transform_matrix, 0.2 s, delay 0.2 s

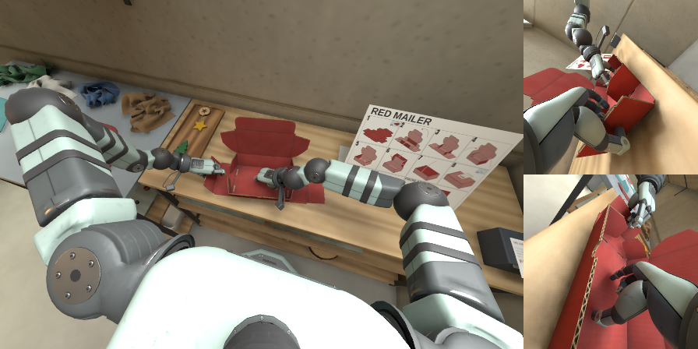R 415 99 794, 12 -2 -99, 24 97 1, 40, tips 9 6 103, 13 80 105, 5 37 63, -8 34 55. L 383 285 817, 22 -29 -93, -26 90 -34, 25, tips 14 -14 90, 13 -66 91, 5 -37 62, -8 -34 55. Base. Head 17 62. Camera 113 23 1461, 45 14 -88, 30 -95 0
right matrix: -0.962 0.244 0.120 0.415 0.243 0.970 -0.022 0.099 -0.121 0.008 -0.993 0.794; gripper: 0.040; thumb: 0.009 0.006 0.103; index: 0.013 0.080 0.105; middle: 0.005 0.037 0.063; ring: -0.008 0.034 0.055
left matrix: -0.940 -0.257 0.223 0.383 -0.315 0.905 -0.287 0.285 -0.128 -0.340 -0.932 0.817; gripper: 0.025; thumb: 0.014 -0.014 0.090; index: 0.013 -0.066 0.091; middle: 0.005 -0.037 0.062; ring: -0.008 -0.034 0.055
base: 0.000 0.000 0.000
head: 0.305 1.079

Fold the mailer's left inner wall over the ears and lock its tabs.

right matrix: -0.963 0.244 0.113 0.413 0.244 0.970 -0.013 0.093 -0.113 0.015 -0.993 0.782; gripper: 0.049; thumb: 0.016 -0.003 0.103
left matrix: -0.938 -0.253 0.235 0.388 -0.321 0.889 -0.326 0.267 -0.126 -0.382 -0.916 0.837; index: 0.013 -0.065 0.091; ring: -0.008 -0.033 0.055
base: 0.000 0.000 -0.001
